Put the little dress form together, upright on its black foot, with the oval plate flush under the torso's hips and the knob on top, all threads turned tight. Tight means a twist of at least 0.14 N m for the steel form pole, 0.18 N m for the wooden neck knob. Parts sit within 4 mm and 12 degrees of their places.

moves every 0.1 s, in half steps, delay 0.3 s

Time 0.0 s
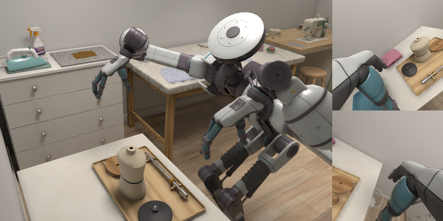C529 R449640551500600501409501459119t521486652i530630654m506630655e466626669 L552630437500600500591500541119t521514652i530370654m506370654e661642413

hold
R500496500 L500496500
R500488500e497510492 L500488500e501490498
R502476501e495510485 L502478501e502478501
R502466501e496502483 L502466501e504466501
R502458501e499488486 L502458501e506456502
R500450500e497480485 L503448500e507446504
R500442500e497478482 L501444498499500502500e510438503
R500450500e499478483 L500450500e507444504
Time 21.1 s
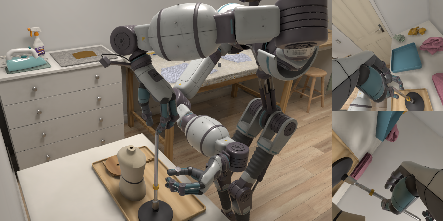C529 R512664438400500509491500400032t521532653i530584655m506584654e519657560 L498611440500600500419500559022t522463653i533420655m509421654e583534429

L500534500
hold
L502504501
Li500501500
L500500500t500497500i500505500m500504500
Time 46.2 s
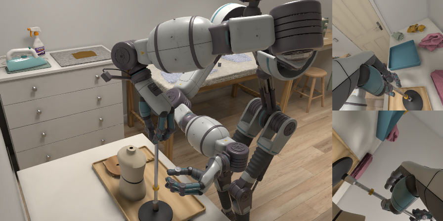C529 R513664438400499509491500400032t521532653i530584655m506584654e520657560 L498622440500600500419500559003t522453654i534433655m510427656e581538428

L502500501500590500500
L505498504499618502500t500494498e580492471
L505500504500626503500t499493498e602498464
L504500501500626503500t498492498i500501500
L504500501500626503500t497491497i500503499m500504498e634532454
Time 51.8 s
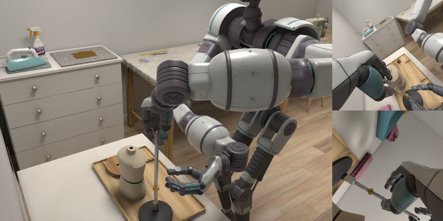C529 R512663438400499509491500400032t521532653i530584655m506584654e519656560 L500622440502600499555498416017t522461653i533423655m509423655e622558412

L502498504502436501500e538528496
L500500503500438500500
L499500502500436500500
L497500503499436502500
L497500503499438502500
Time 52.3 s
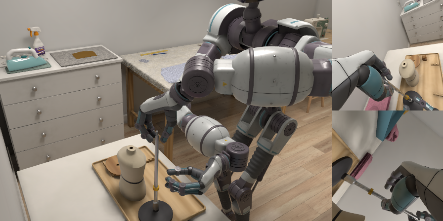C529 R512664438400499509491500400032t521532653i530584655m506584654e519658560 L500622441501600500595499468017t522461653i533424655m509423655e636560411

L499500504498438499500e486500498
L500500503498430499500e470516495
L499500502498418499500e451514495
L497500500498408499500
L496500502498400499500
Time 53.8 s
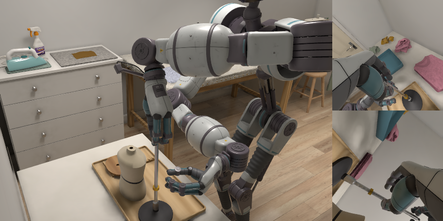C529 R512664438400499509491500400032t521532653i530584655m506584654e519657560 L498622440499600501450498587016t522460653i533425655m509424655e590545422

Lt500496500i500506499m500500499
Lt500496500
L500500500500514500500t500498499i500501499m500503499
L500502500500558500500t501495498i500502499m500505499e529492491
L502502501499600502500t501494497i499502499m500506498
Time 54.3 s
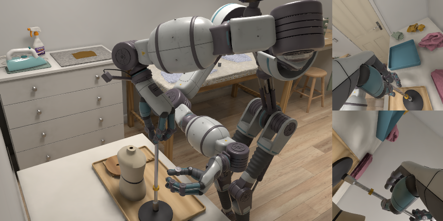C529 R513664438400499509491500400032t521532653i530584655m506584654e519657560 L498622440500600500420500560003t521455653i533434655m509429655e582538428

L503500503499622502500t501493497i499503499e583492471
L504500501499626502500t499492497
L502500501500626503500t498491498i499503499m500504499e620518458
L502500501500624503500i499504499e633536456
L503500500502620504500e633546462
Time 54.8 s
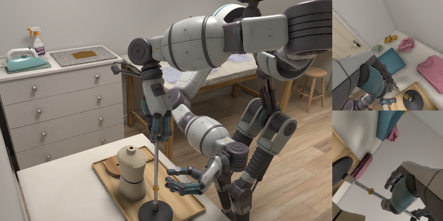C529 R512664439400499509491500400032t521532653i530584655m506584654e519658560 L498622441501600500465500594000t524453652i533436654m509431654e591537425

L503502497502612504500t497491497m500504498
L503500497503602505500
L500502497502594504500e594558480
L500502497502588504500
L500500497503580503500
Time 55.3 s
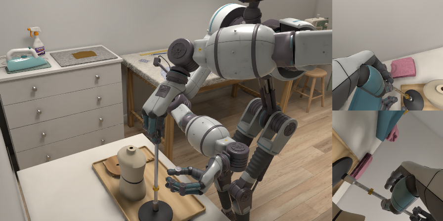C529 R513664438400499509491500400032t521532653i530584655m506584654e519657560 L499622441502600499563499577000t524452653i533436654m509431654e621545416

L501500496503574503500e539546491
L500500494503572503500e523548491
L500500494503570503500t496492497e508550491
L500500494504570501500e492544491
L500500494503570500500
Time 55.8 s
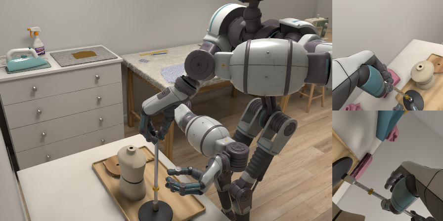C529 R513664438400499509491500400032t521532653i530584655m506584654e519658560 L500622441501600498599499514000t523452653i533436654m509431654e636557412

L498500496503572500500
L498500496502578501500
L498500496503582500500
L498500496501588498500e421504500
L495500496501598498500t495492497
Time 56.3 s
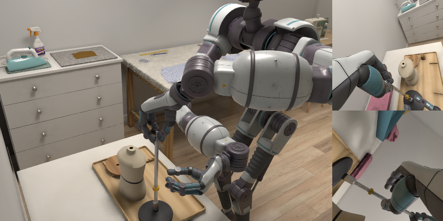C529 R513664438400499509491500400032t521532653i530584655m506584654e519657560 L500622441500600499588499453000t523452653i533436654m509431654e634566411

L496500499501608498500e387494511
L496500499500618497500
L496500499498624499500e366486527
L496502502498624496500e371480534
L496498502498622496500
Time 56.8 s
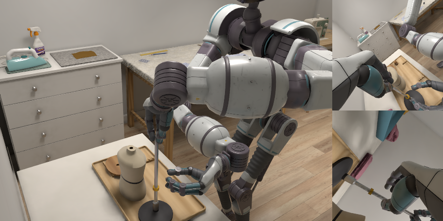C529 R513664438400499509491500400032t521532653i530584655m506584654e519658560 L500622440498600500527500404000t523452652i533436654m509430654e615567411

L496500502497616497500e405484534
L497500500497610497500e424474533
L499498502497588497500e446458530
L500498503498548496500
L500498500497516497500
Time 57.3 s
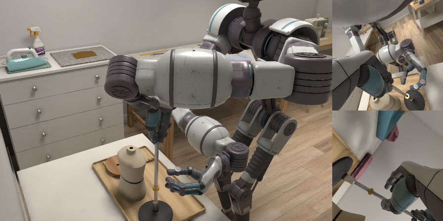C529 R512664438400499509491500400032t521532653i530584655m506584654e519657560 L499622440498600501430499429000t522452652i533437654m509430654e588564418

L501500498t497495498i500502499
Lt497493498m500506498
Lt497496498i500501499m500504498
Rt500496501i500505501m500497498
Rt500483503i498520503m501482485
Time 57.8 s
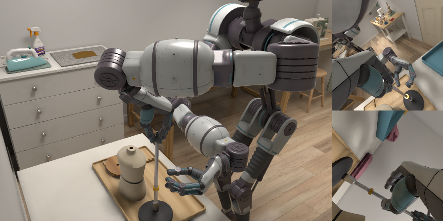C529 R512664438400499509491500400032t521532653i530584655m506584654e519657560 L498622440500600500407500462000t522452653i533437654m509430654e581559422

Rt501470502i495533501m502472464
Rt500461498i493533498m502476450
Rt500470496i494526495m502487460
Rt500482496m501499477
Rm500499490
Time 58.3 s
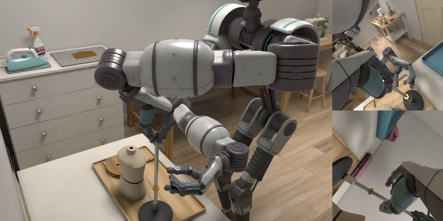C529 R512664438400499509491500400048t521517656i528603658m507566638e519657560 L498622440500600500408500462000t521453652i533437653m509430654e581559422

Rm500500494
hold
hold
hold
hold
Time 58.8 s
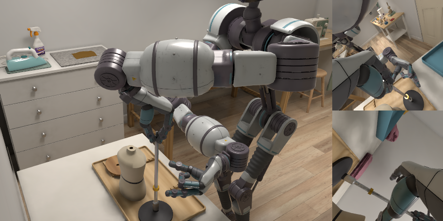C529 R512664438400499509491500400085t521486652i522629653m508554595e519657560 L498622440500600500408500462000t521453652i533437653m509430654e581559422

hold
hold
hold
hold
hold
Lt498495499
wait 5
R504502514494502495500t500508502i500491502 Lt499497499i500501500m500503499
R508504531489506488500t500512502i500488502 Lt500499500i500501500m500501500
R513508561481510479500t500514501 Lt500501500i500499500m500499500
R519508585474514469500t500507500i500494500e506546555
R521514610464518462500t500503500i500495500e511560573 L500498500t499501500i500498500m500499500e500492503
R523514623460522458500t500501500i500499500e521568584 L500492500t500501500i500498500m500498500e500486503
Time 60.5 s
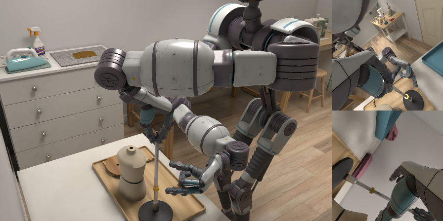C529 R513665441401503511489497401075t522492653i522622654m508554593e520659562 L498622440500600500408500462000t522453653i533437654m509430654e581559422

R524516631460522455500t500508501i500494501m500500498e530572594 L500476500t500504500i500495500m500496500e500476506
R526514633460522455500t500501500i500499500m500500499e536570599 L502460501t500508500i501488500m500492499e503462508
R524516634460524455500t500502500i500497500e542566605 L506438502i500487501m500491499e507440514
R522518635460524455500t500507500i500492500m500500498e546562609 L515428505m500495500e515428516
R507518624460524455500t499500500i500499500m500500501e547554611 L539432510500500500500m500499501e539438504
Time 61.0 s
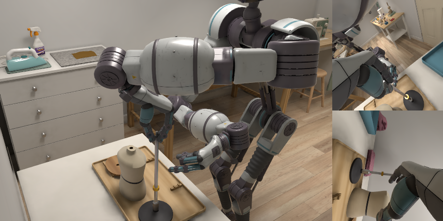C529 R519669468410540518471475408062t522502654i522614655m508554593e523674581 L498621440500600500408500462005t521456653i533434653m509427655e581557422

R485518606460524455500t500498500i500503500e542544610 L566452515t500501500e563462488
R449520575460524455500e533532597 L598486518m500501500e591490470
R416520546460524455500e522520582 L619510521m500501500e611508463
R382522520460524455500e512510563 L632526524e620524461
R364522505460522455500e505504546 L634526525e622530465
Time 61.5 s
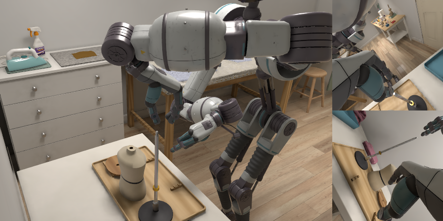C529 R523675499437577510442463427057t521505654i522610655m508554592e533689609 L506606441500600499408499462021t521463653i533422654m509420655e589543423

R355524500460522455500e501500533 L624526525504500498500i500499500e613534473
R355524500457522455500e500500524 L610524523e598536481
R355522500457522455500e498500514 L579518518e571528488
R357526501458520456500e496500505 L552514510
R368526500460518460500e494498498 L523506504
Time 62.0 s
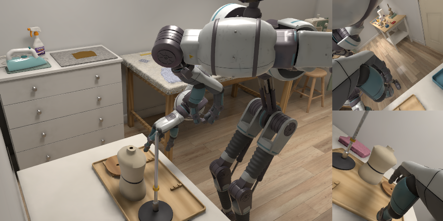C529 R497681504474596489416471453060t522503654i522613655m508554593e536691624 L537610447499600499408499462021t521463653i533421654m509421655e618547415

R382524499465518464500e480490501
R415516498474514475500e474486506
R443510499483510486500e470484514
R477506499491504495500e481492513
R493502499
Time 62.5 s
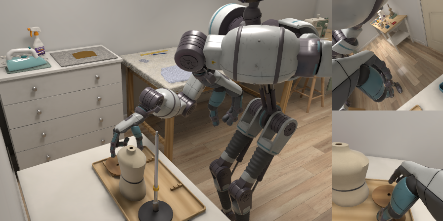C529 R465687502505591459403494475060t522503654i522613655m508554593e534690625 L549612449499600500408499462022t521463653i533421654m509421655e629552413

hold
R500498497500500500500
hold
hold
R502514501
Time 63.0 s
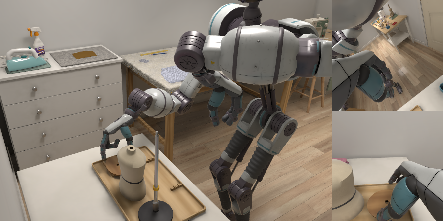C529 R458688502509587451402499479060t522503654i522613655m508554593e530688627 L549612449500600500408500462022t521463653i533421654m509421655e629552413

R502530501
R502546501500498500500
R500548500
R502540501
R500522500
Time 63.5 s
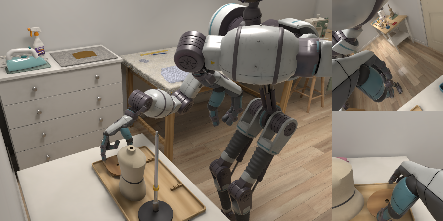C529 R458690502510587452402499479060t522503654i522613655m508554593e531689627 L549612449500600500408500462022t521463653i533421654m509421655e629552413

R500508500
hold
R500502500t500505500i500495500m500500498
Rm500500497
Ri500495500m500500497
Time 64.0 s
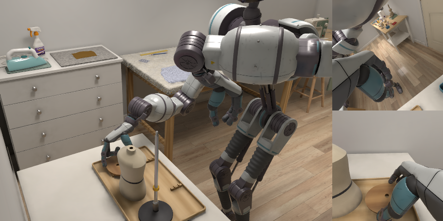C529 R458698502510587451402499478061t522503654i522613655m508554593e533690629 L549612449500600500408500462022t521463653i533421654m509421655e629552413

Rt500506500i500494500m500500498
hold
Rt500506500i500494500m500500499
Rt500507500i500494500
Rt499507500i499494500
Rt499509500i499493500m500500499
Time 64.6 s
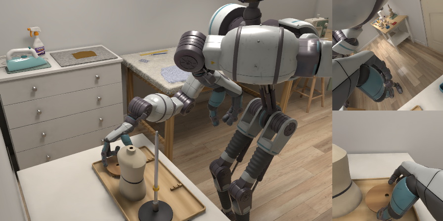C529 R458698502510587451402499478056t522506653i522609655m508554590e533690629 L549612449500600500408500462022t521463653i533421654m509421655e629552413

Rt499510500i500492500
R500504500t499509500i500492500m500500499
Rt499507500i500491500m500500499
R500502500t499508500m500500498
R500500500i500489500
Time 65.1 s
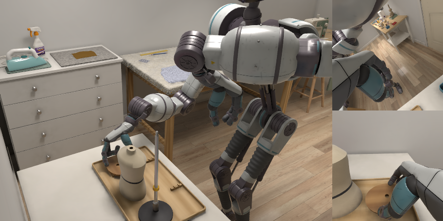C529 R458698502510587451402499478046t523513653i522604655m508554588e533690629 L549612449500600500408500462022t521463653i533421654m509421655e629552413

R500494500t499509499
R500482500t499511499i501488499m500500499
R500462500500498500500t500512499i502487499
R500436500500492500500e464480498
R498410499501486498500t501514499i502486499m500500499e447470497
R497390500501480498500t501517498i501484498e431460494
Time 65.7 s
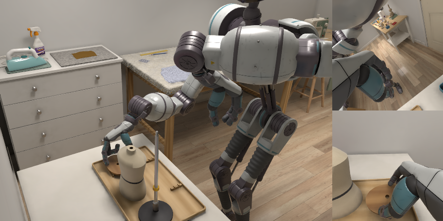C529 R458695502510587451402499478045t522513654i521603655m508554586e533690628 L549612449500600500408500462022t521463653i533421654m509421655e629552413

R496382499500474497500t499497501i498502501m500500507e426454491
R497418500t499497501i499502501m500500508
Rt499497501i499502501
R503500500500498500500t500505500
R500500500500498500500t500506500i501495500
